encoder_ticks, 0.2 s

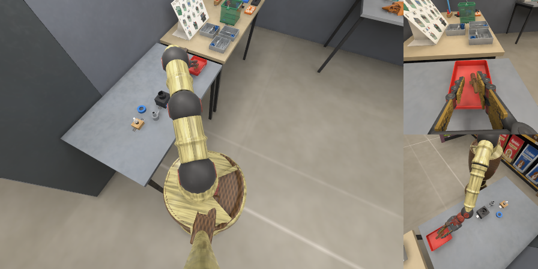R joints 65 62 16 55 -94 31 -60, 298 -907 79, -19 -80 -58, -97 24 -1, 32. Torso joints 264. Camera -10 117 937, 10 -45 -89, -97 -23 0
2788,2758,2233,2679,975,2398,1369,32,264

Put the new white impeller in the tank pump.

2780,2705,2231,2726,1005,2402,1340,46,264
